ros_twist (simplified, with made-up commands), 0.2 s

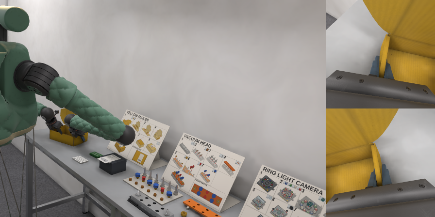R 670 -26 876, 60 -1 -80, -1 -100 0, 9. L 670 184 876, 60 0 -80, 0 -100 0, 9. Base. Camera -1050 -1395 1704, 88 40 -25, 43 -89 11

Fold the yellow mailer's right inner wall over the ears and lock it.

right_twist: {linear: {x: 0.003, y: -0.001, z: 0.031}, angular: {x: 0.01, y: -0.01, z: 0.00}}
right_gripper: {position: 0.001}
left_twist: {linear: {x: 0.003, y: 0.000, z: -0.003}, angular: {x: 0.00, y: 0.00, z: 0.00}}
left_gripper: {position: 0.000}
cmd_vel: {linear: {x: 0.000, y: 0.000}, angular: {z: 0.00}}
